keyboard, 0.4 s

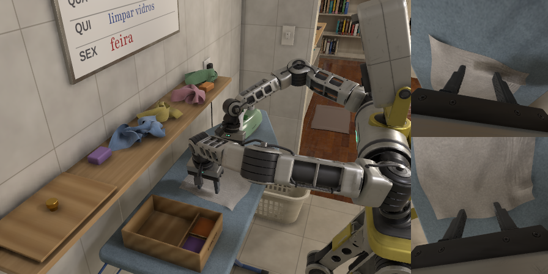R 72 738 1098, -8 97 -21, -93 0 36, 56. L -4 737 928, 10 97 21, -91 0 42, 56. Base. Camera 1653, -1 50 87, 100 2 0

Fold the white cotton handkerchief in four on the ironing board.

R> a1 f2 s2 e2 L> d1 f1 w1 q2
